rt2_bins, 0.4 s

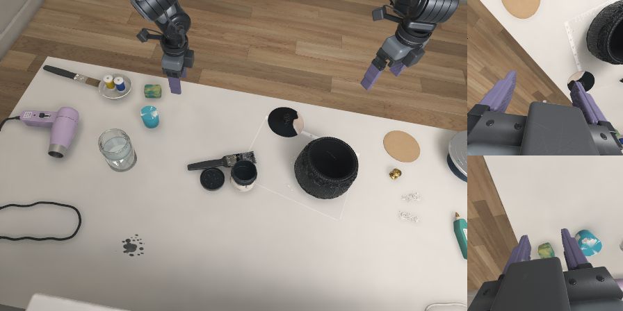R 71 -447 95, 0 0 -100, 76 -65 0, 53. L 391 -21 219, 0 0 -100, 0 -100 0, 94. Base. Camera 659 -675 799, -38 30 -88, 51 86 8

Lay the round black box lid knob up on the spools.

0 177 183 125 128 128 128 110 128 128 128 128 128 128 0 128 128 128
